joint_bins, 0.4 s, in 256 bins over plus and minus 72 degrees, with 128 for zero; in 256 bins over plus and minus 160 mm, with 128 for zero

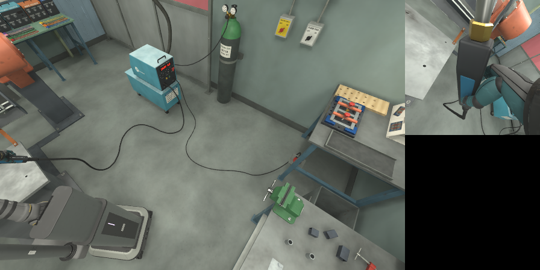R joints -23 20 -68 98 18 38 2, 458 -286 355, 0 0 -100, 64 -77 0, 34, tips 12 17 105, 19 63 105, 5 64 105. Torso joints 490. Base. Camera -825 75 1325, 7 -56 -83, -99 -10 -2

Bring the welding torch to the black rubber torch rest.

128 129 128 127 128 129 128 58 130 128 128 128 128 128 128 128 128 128 47 63 145
